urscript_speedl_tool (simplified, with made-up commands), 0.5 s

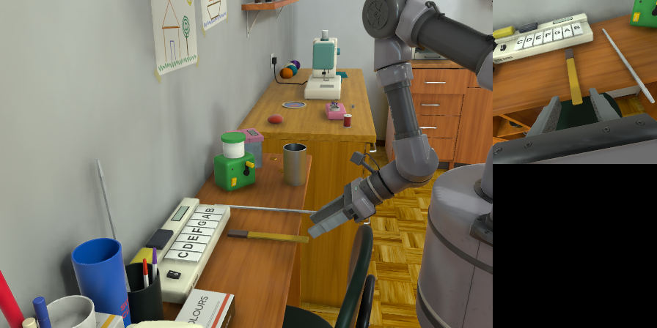R 146 523 883, -77 62 16, 20 0 98, 54. Camera 571, -1 38 92, 100 3 0

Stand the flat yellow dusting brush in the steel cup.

speedl(in_tool([-0.019, 0.000, 0.080, 0.00, 0.00, 0.00]), a=5)
rq_move(130)
